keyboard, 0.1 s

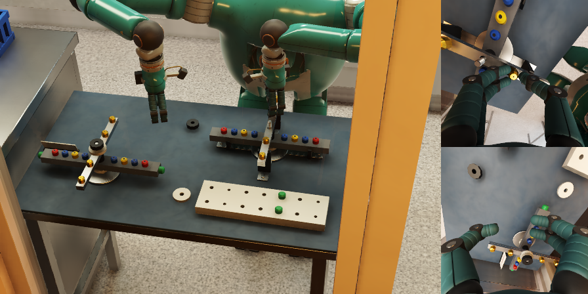R -202 1151 1437, 0 100 0, 15 0 -99, 47, tips 0 -33 129, 12 32 131, -12 31 131. L 97 1204 1506, 0 100 -1, -20 1 98, 12, tips 0 16 144, 12 -14 146, -12 -13 146. Base. Camera 1303, -2 66 75, 100 4 0

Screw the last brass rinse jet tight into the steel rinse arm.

L> q12 x1
